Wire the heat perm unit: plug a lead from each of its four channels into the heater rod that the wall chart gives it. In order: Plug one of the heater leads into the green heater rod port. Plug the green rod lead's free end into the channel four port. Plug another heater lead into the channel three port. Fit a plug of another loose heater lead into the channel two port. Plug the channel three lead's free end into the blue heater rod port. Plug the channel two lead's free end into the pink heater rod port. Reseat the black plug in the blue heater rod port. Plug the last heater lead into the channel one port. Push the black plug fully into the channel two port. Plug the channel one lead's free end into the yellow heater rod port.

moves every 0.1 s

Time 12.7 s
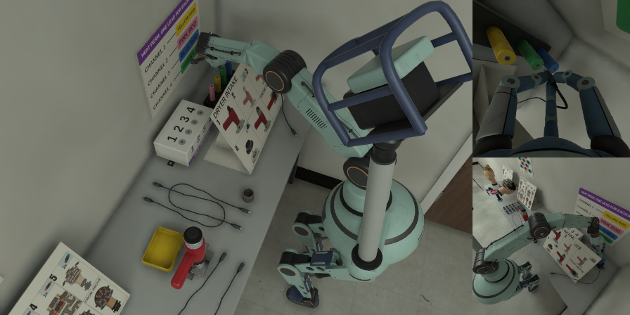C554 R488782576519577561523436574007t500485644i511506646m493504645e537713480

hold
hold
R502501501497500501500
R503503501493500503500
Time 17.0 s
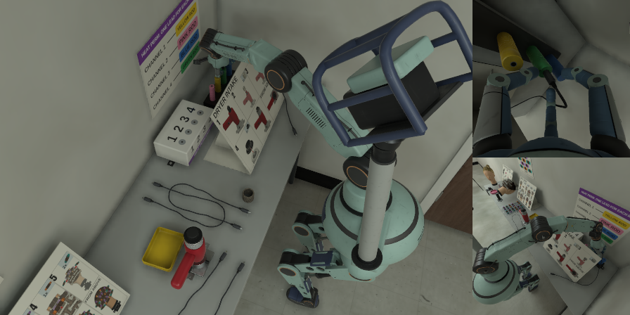C554 R489788576515585551526447581041t500469646i524514646m476513646e538715484

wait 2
Ri500500501
hold
R500500499
R500498497
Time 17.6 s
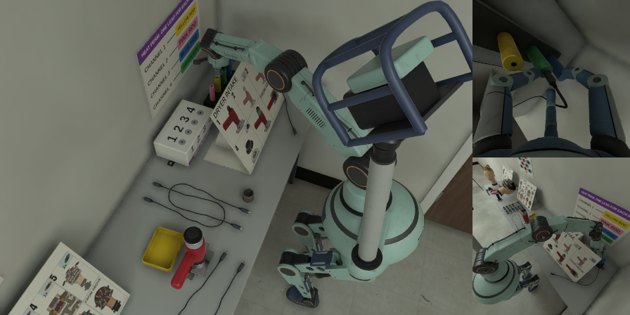C554 R489788576515585551526447581040t500472647i525514647m476513646e538715484

R499496496
R498492495
R498488493
R498482491
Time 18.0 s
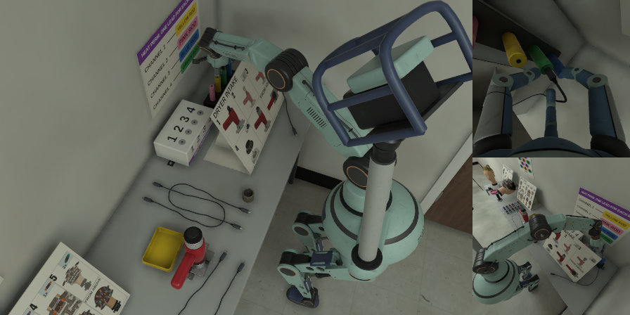C554 R488785574515585551526447581040t500472647i524514647m476513646e538712482

R498478491
R498478494
R499483497
R499490499
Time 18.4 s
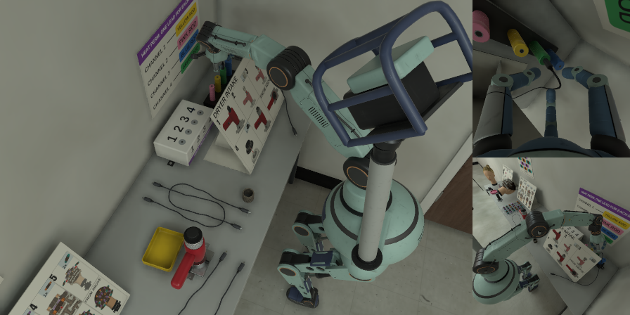C554 R488776571514585551526447581040t500472647i524514647m476513646e539708479

hold
hold
hold
hold
R503487498499499500500t500505500i495497500m503499501
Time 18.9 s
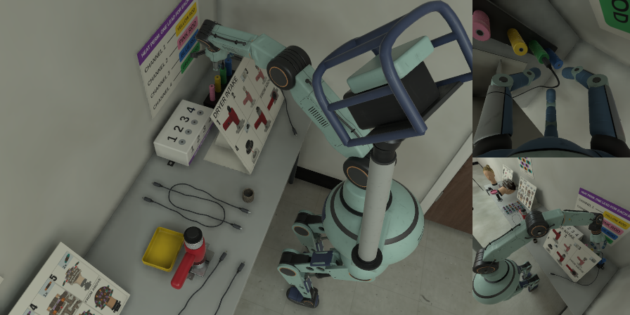C554 R488775571515585551526447581040t500472647i524514647m476513646e539708479

R506473496499497500500
R514458492498494500500t500505500i495497499m504498500
R521450487497493501500t500501499i498499499m501499499
R527446483496492501500t500506498i492495497m508495497
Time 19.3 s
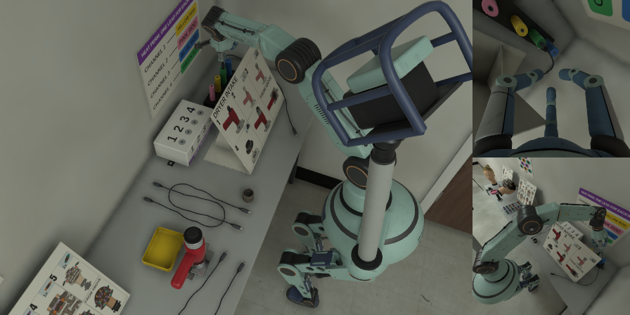C554 R493759567510587549520450584030t500477646i519511646m479512646e546696474

R531450480495491500500t500501500i499499500m502499500
R538461477493491500500t500506498i493496497m508496497
R543474473490491500500t500512495i486492492m514492492
R547494469488492500500t500499501i502501501m499501501
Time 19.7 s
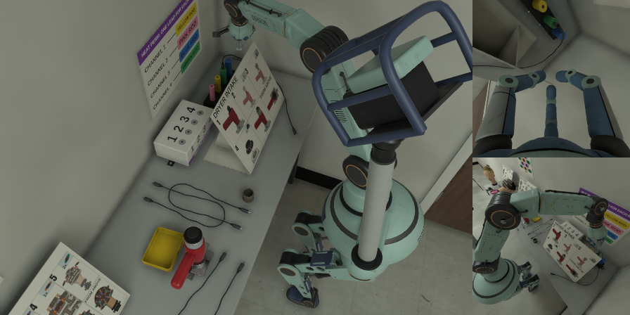C554 R506743558504590543509457590020t500481645i515508645m484509645e561679463

R546515469487493500500
R542531471487495500500i510506505
R539539474487496499500
R536543476488496499500
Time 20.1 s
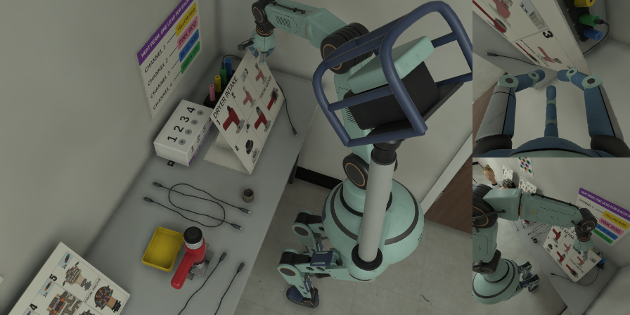C554 R527753543499597524499476597025t500479646i517510646m482510646e571671456

R534545476488495499500
R533547476488495498500
R532546477489495498500
R532547477490495498500
